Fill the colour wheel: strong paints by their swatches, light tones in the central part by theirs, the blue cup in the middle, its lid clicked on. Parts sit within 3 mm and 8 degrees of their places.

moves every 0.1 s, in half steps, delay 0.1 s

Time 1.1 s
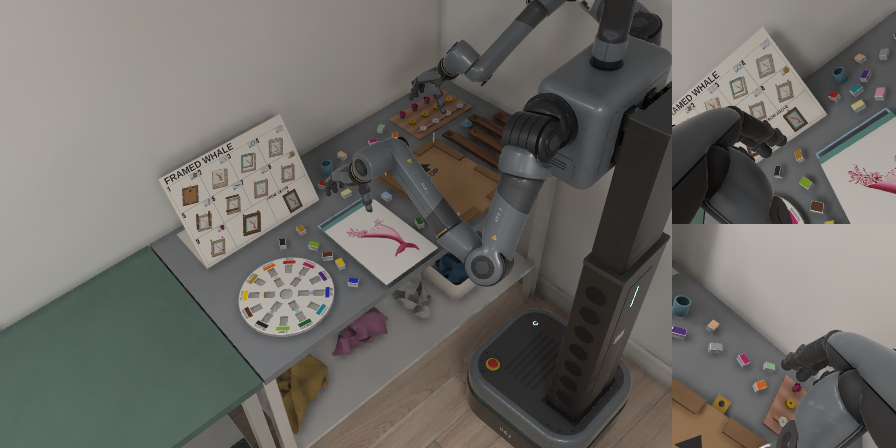C546 R545798663500600500434500575096t517487622i529606624m506607625r482607621e641714671 L485797564500600500567500426096t517513622i529394623m506393625r482393621e561785492

hold
B495500506
B483500521
R500498496 L502498496 B467499540
L505496486 B456498555
B453497559
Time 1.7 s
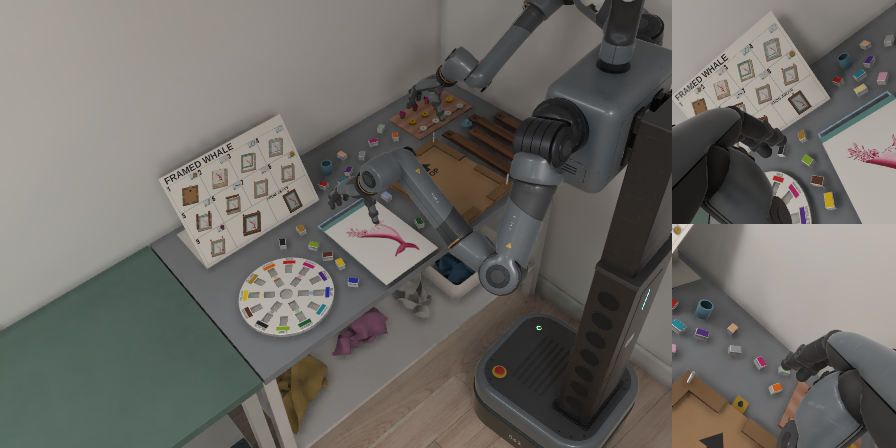C546 R541799651501600499428501570096t517487622i529606623m506607625r482607621e640714666 L489798548501600499573499431096t517513622i529394623m506393625r482393621e569785483

B458498551
B471499533
L494502518 B487500513
R492512521 L490504523 B499500507
B502500516
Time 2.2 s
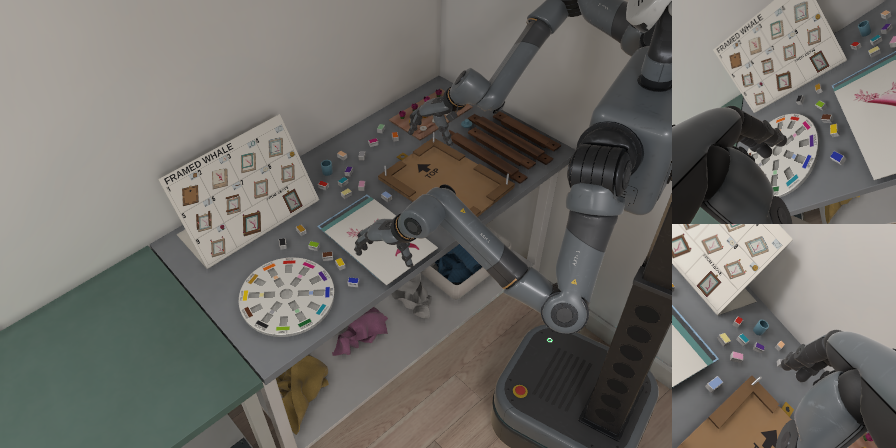C546 R542797624500600501420499559096t517487622i529606623m506607625r482607621e634714652 L504796514500600501581501442096t517513622i529394623m506393625r482393621e594785460

R496502500 L496502500 B501500533
R501494486 B500500549
L508498483 B500500560
B499500568
R498502504 B499500573
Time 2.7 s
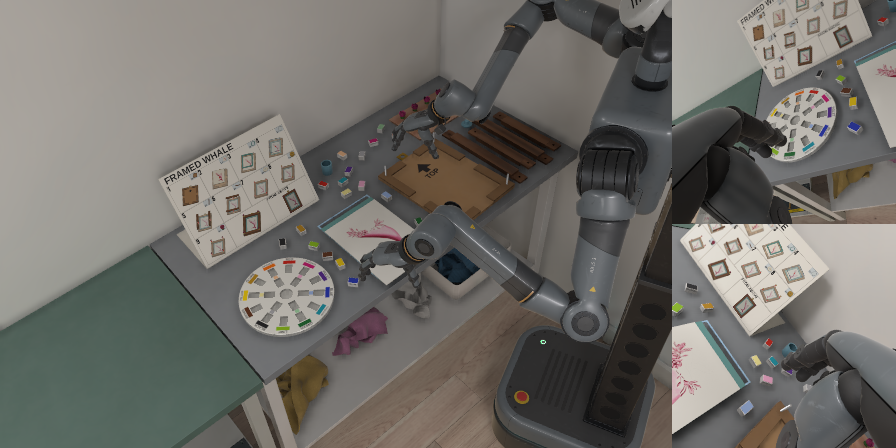C546 R528798606500600501411500546096t517487622i529606623m506607625r482607621e618714649 L508797491500600500589500455096t517513622i529394623m506393625r482393621e603785453

L497500506 B500500576
R500500500 B501500577
B500500576
B500500572
B500500564
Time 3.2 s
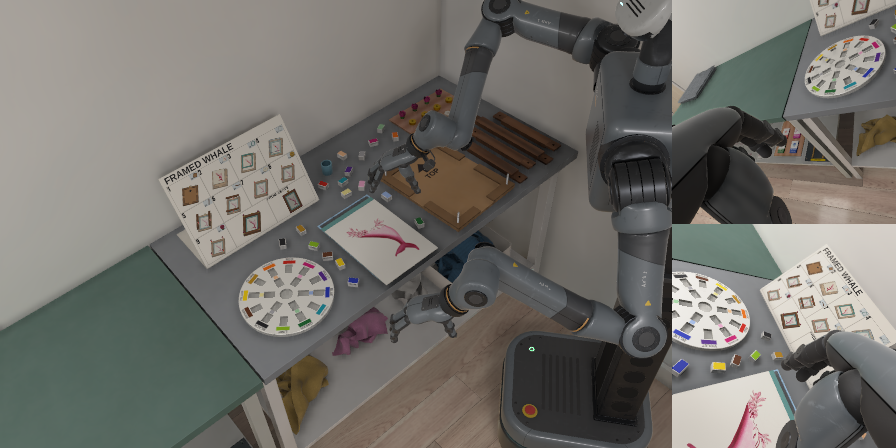C546 R511798564500600501402500518096t517487622i529606623m506607625r482607621e582714631 L526797449500600500599500484096t517513622i529394623m506393625r482393621e631785441

B500500555
B500500543
R499500506 L498498504 B500500530
L498500504 B500500517
R500500504 L498500504 B503500506
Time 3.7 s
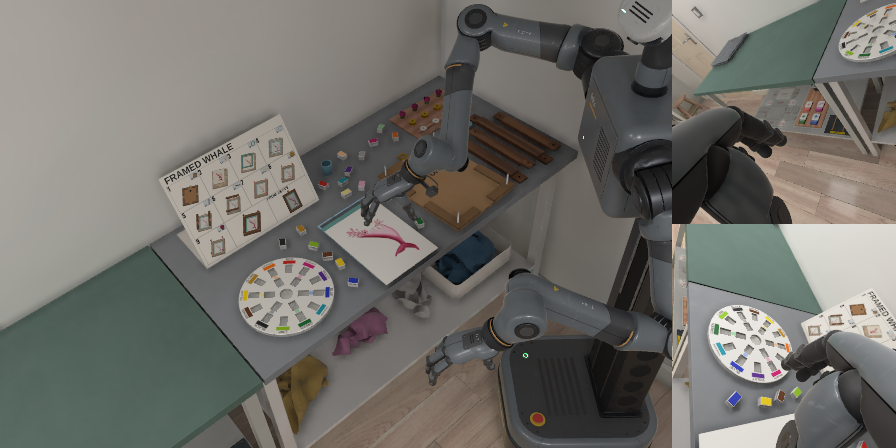C546 R508798544500600501400500504096t517487622i529606623m506607625r482607621e570714620 L539797432500600500600500498096t517513622i529394623m506393625r482393621e644785438

B514500500
B530500499
B544500499
B550500500
B550500500
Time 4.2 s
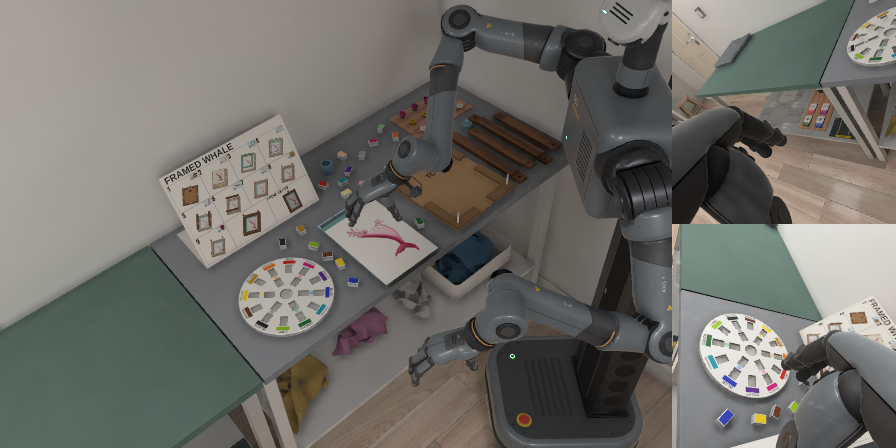C546 R491798544500600500400500503096t517487622i529606623m506607625r482607621e552714620 L523797433500600500600500498096t517513622i529394623m506393625r482393621e628785439

B542500500
B528500500
hold
hold
hold
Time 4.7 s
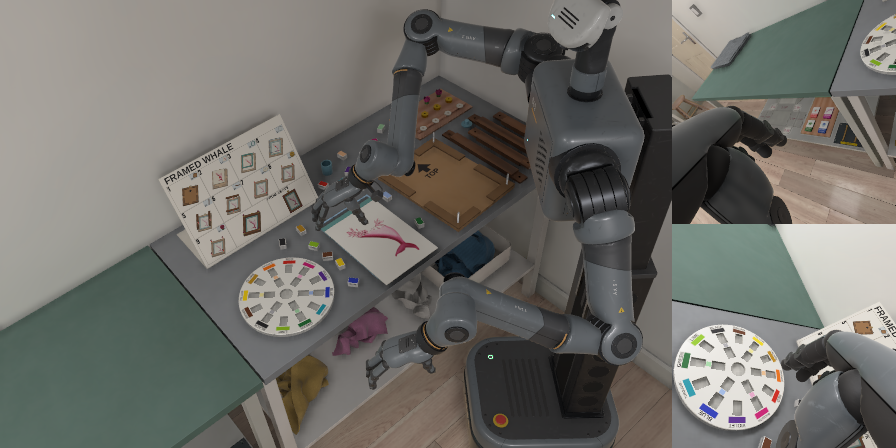C546 R477799545501600500400501503096t517487622i529606623m506607625r482607621e539714620 L509798433501600500600499498096t517513622i529394623m506393625r482393621e615785439

hold
hold
R492506501
hold
hold
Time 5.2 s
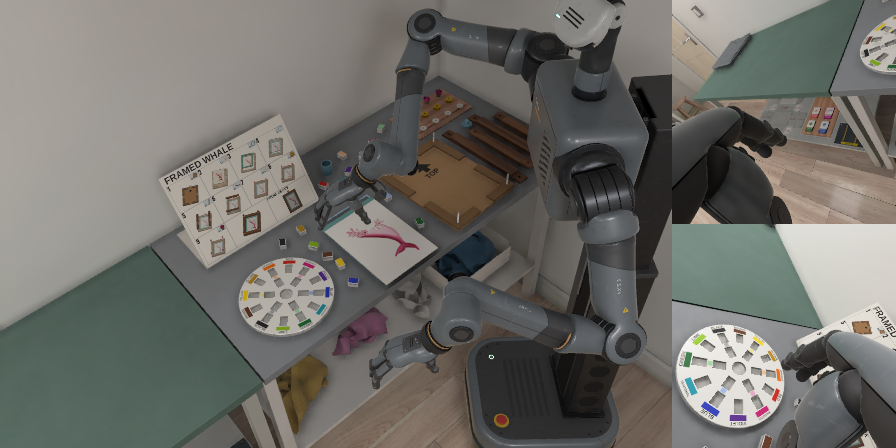C546 R478799545500600500400500503096t517487622i529606623m506607625r482607621e540714620 L510797433500600500600500498096t517513622i529394623m506393625r482393621e616785439

hold
hold
hold
R500504498
R507508495500498498500
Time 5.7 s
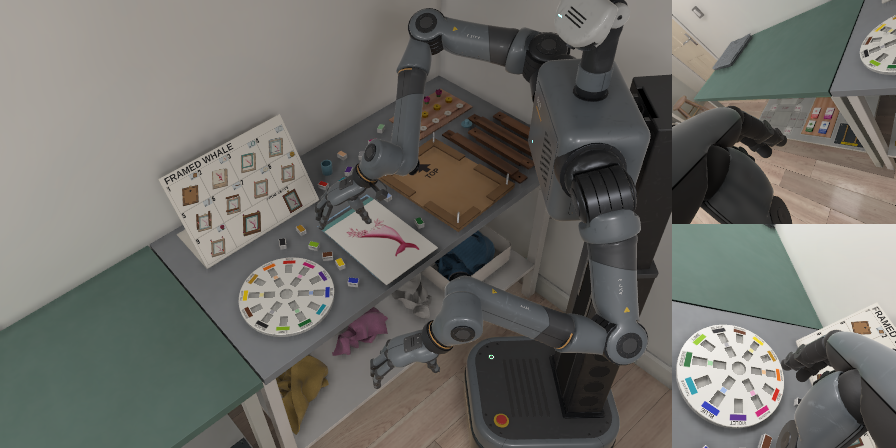C546 R479798545500600500400500503096t517487622i529606623m506607625r482607621e540714620 L510797433500600500600500498096t517513622i529394623m506393625r482393621e615785439

R515514489498496498500e500518502
R523520486498492498500e501528506
R530528481498490496500e500534504
R534534475496490496500e502542504 Le498498500
R543540470494488495500e505552507
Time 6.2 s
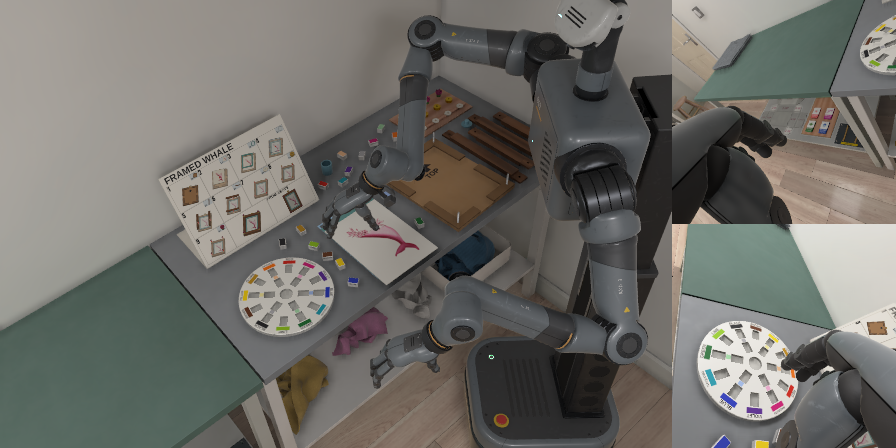C546 R485804541503600499400503497096t517487622i529606623m506607625r482607621e540719621 L510797433500600500600500498096t517513622i529394623m506393625r482393621e615785439

R551540466494486495500e509558509
R556540463492486495500e511562507
R562540459490486495500e516572505
R566538456488486495500e524582506
R568534456486486495500e530584505
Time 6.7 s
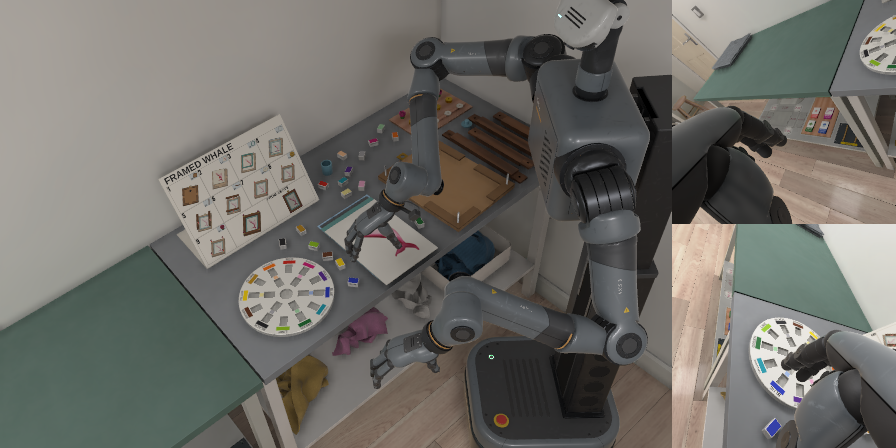C546 R501816529508599492402507483096t517487622i529606623m506607625r482607621e544740622 L510797433500600500600500498096t517513622i529394623m506393625r482393621e615785439

R568528458484488497500e537584507
R570522458484490497500e546588506
R566516462484492499500e556590505
R563508466482494500500e566588504
R557502473482498500500e576586503
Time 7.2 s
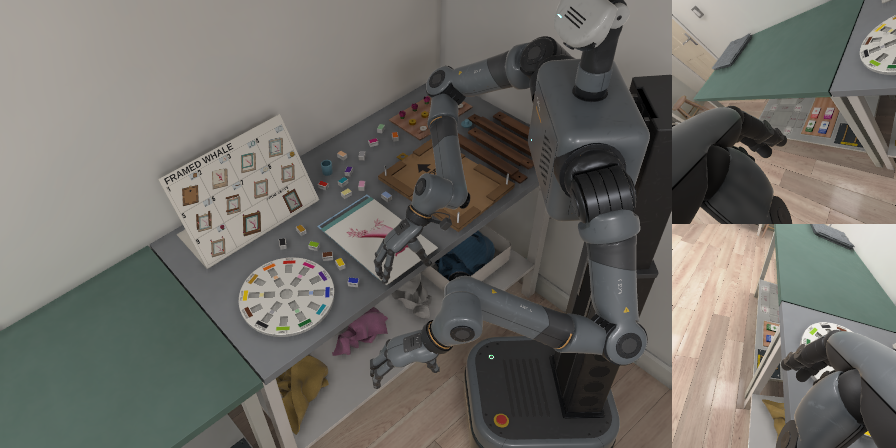C546 R518821519512597480404506474096t517487622i529606623m506607625r482607621e553758623 L510797433500600500600500498096t517513622i529394623m506393625r482393621e615785439

R550498480482502500500e584582500
R541496490484506503500e591576498
R534492499486510505500e599570495
R527492510488514505500e607562492
R522494522490518503500e611554490
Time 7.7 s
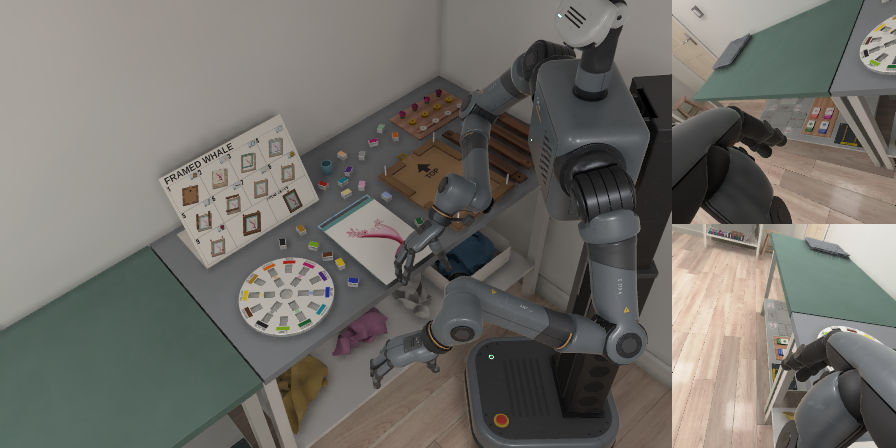C546 R529819515508594466403501478096t517487622i529606623m506607625r482607621e576779623 L510797433500600500600500498096t517513622i529394623m506393625r482393621e615785439

R517496536494522503500e614544486
R514500547498524504500e616534484
R513504557502524502500e616524480
R514510568506526501500e614514478
R515512574508528501500e611504476
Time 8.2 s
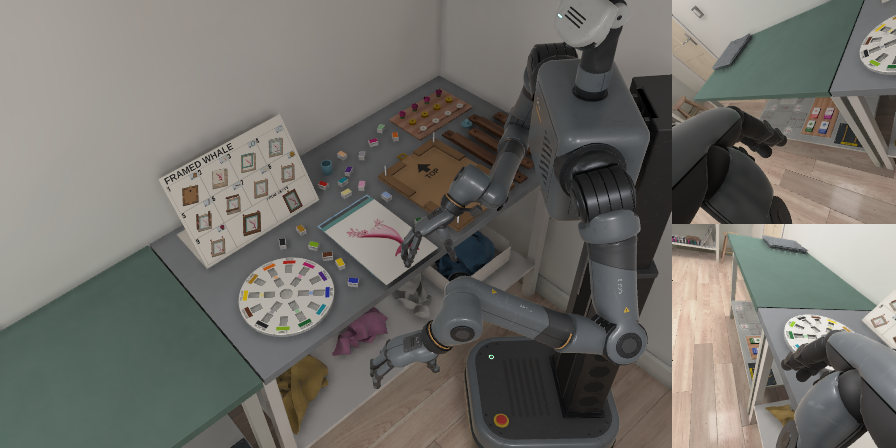C546 R533819527499593462400498498096t517487622i529606623m506607625r482607621e606790620 L510797433500600500600500498096t517513622i529394623m506393625r482393621e615785439

R519516580512528499500e607496475
R523518582514526497500e599490473
R527518585516524495500e593484474
R531518585518522496500e585480473
R535518581521520494500e579476475
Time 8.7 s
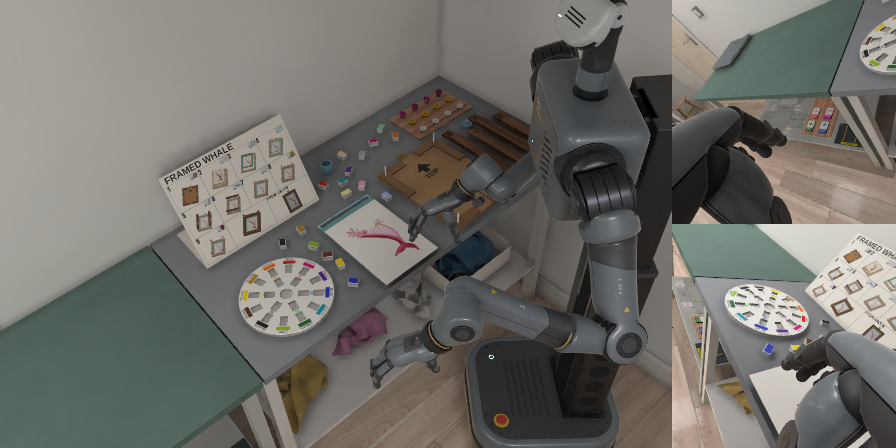C546 R539823549493596475402499522096t517487622i529606623m506607625r482607621e634788613 L510797433500600500600500498096t517513622i529394623m506393625r482393621e615785439

R537516576519518494500e569474474
R536512569519518494500e560474477
R534512563517516493500e550476478
R533510555515512493500e544478480
R530508547515508493500e536480483
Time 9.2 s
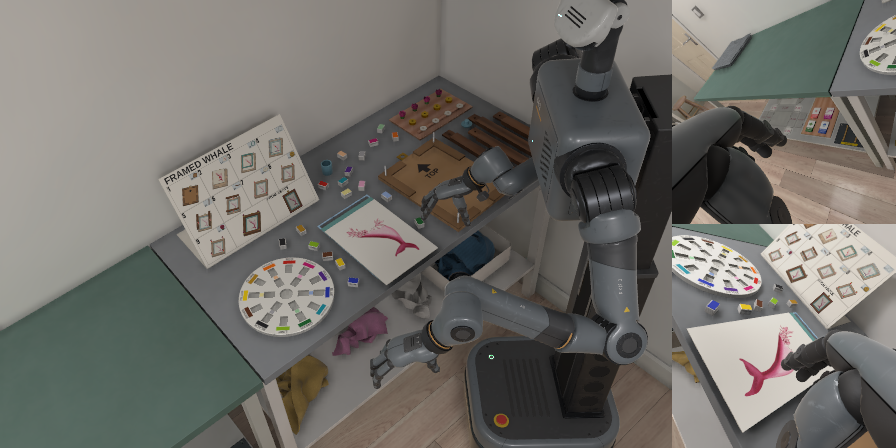C546 R549827569496600492407500537096t517487622i529606623m506607625r482607621e652781607 L510797433500600500600500498096t517513622i529394623m506393625r482393621e615785439

R525504536512508495500e525482486
R518502528508506497500e519486490
R513502517504504496500
hold
R502500502
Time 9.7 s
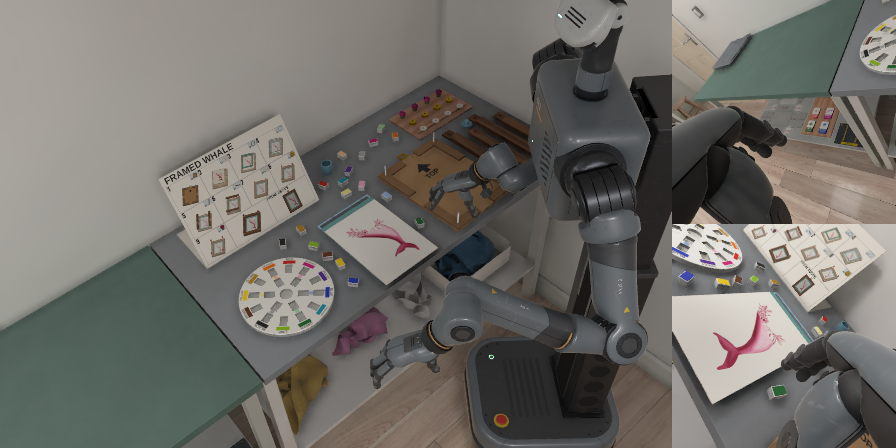C546 R554828577500600499409500542096t517487622i529606623m506607625r482607621e659777604 L510797433500600500600500498096t517513622i529394623m506393625r482393621e615785439

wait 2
B500500498
B500500493
B500500484
B500500475
L498500502 B500500467
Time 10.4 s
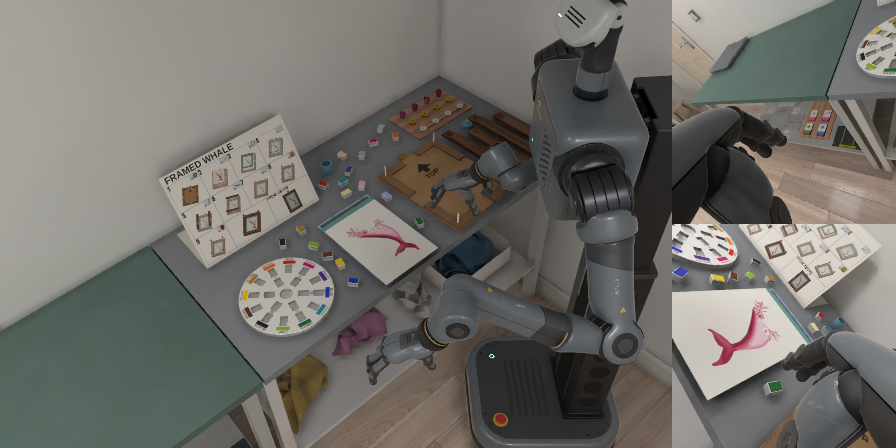C546 R556828579500600500410500544096t517487622i529606623m506607625r482607621e660777603 L508797436500600500600500496096t517513622i529394623m506393625r482393621e614785439

B500500460
L500500502 B500500453
R502500502 L500500502 B500500446
B500500440
B500500434
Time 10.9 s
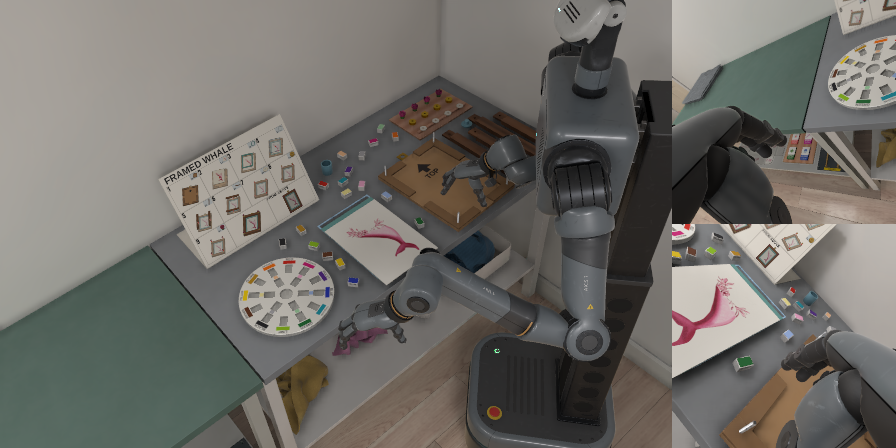C546 R565828590500600500419500559096t517487622i529606623m506607625r482607621e671777597 L493797458500600500598500479096t517513622i529394623m506393625r482393621e599785442

B500500430
L500498502 B500500426
B500500421
B500500417
B500500416
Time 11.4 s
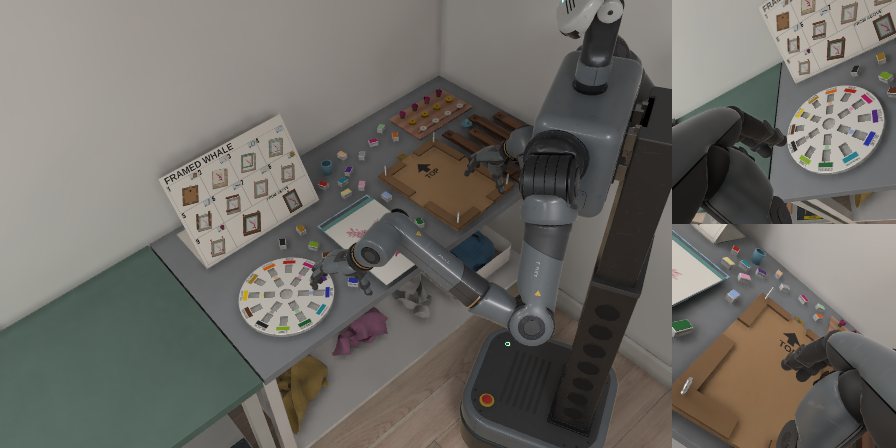C546 R583828605500600500438500578096t517487622i529606623m506607625r482607621e686777583 L477797496500600500588500453096t517513622i529394623m506393625r482393621e576785452

B500500415
B500500415
L500500500 B500500415
B500500416
B500500419
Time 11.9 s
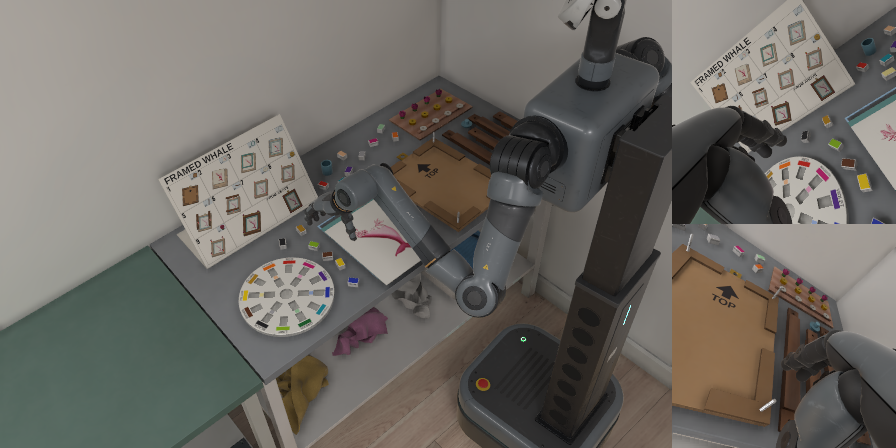C546 R607828615500600500465500594096t517487622i529606623m506607625r482607621e699777562 L473797544500600500570500428096t517513622i529394623m506393625r482393621e554785471

B500500422
B500500425
B500500429
B500500435
L500500498 B500500441
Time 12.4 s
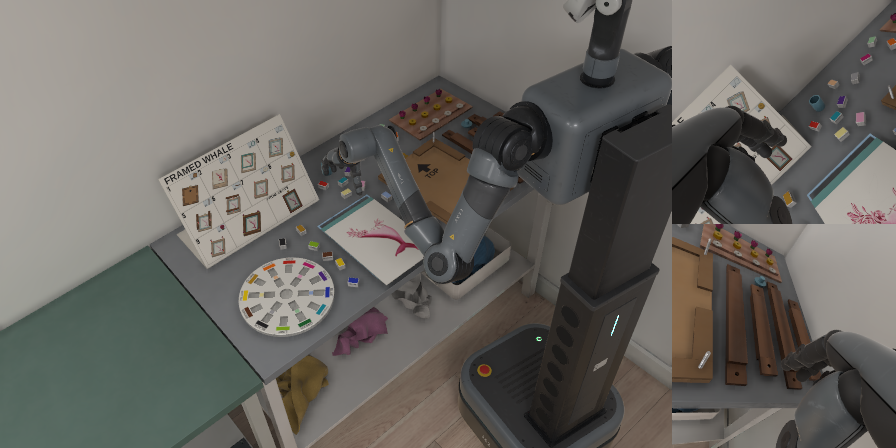C546 R632828616500600500494500600096t517487622i529606623m506607625r482607621e705777536 L484797589500600500545500411096t517513622i529394623m506393625r482393621e538785499

B500500447
B500500453
B500500461
B500500468
R498500500 L498500498 B500500476
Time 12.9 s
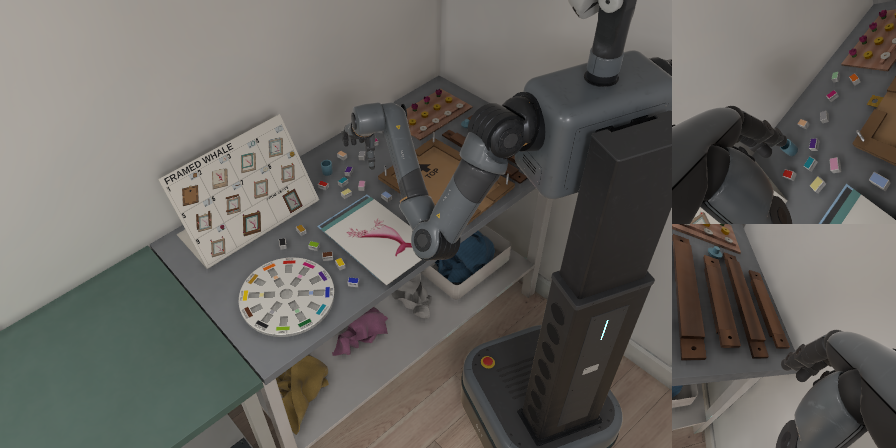C546 R645828614500600500510500600096t517487622i529606623m506607625r482607621e704777525 L494797610500600500531500405096t517513622i529394623m506393625r482393621e534785511

B500500484
L498500498 B500500493
hold
hold
hold
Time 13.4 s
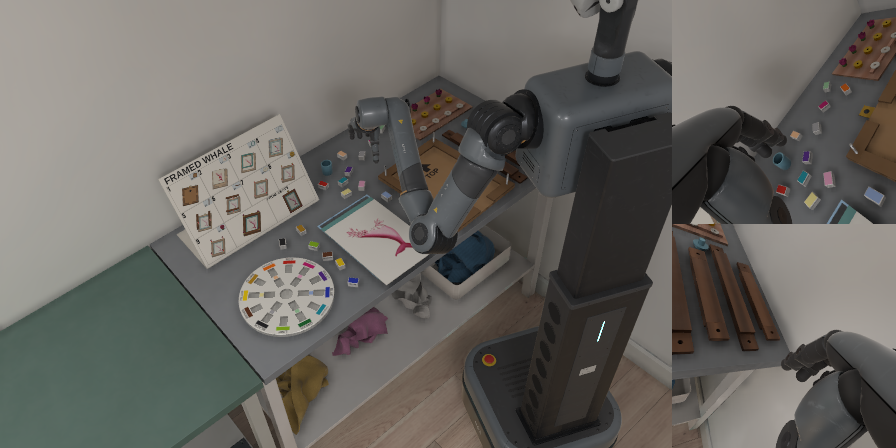C546 R648828614500600500514500599096t517487622i529606623m506607625r482607621e704777521 L497797615500600500527500404096t517513622i529394623m506393625r482393621e533785516

hold
hold
B500500492
B500500477
B500500459
R502500500 L504500502 B500500451
